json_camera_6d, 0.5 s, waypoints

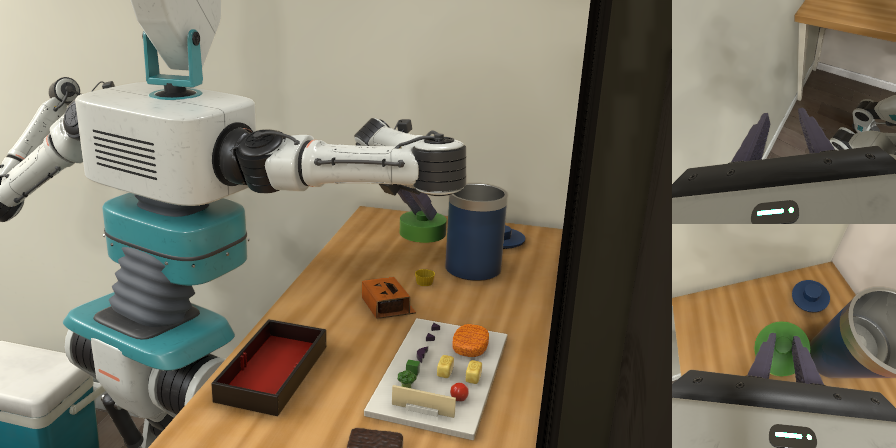R 195 -30 1698, 47 55 69, 68 27 -68, 30. L -484 -156 1941, 65 63 43, 25 36 -90, 52. Base. Camera 707, 0 -93 -37
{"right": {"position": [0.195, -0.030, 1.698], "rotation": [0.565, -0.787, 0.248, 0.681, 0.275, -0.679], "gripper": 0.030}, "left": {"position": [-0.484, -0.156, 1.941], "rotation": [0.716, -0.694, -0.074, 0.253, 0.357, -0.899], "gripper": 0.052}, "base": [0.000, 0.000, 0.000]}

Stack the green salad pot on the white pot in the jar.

{"right": {"position": [0.157, -0.154, 1.638], "rotation": [0.489, -0.814, 0.314, 0.771, 0.234, -0.593], "gripper": 0.000}, "left": {"position": [-0.484, -0.156, 1.941], "rotation": [0.716, -0.694, -0.074, 0.253, 0.357, -0.899], "gripper": 0.052}, "base": [0.000, 0.000, 0.000]}
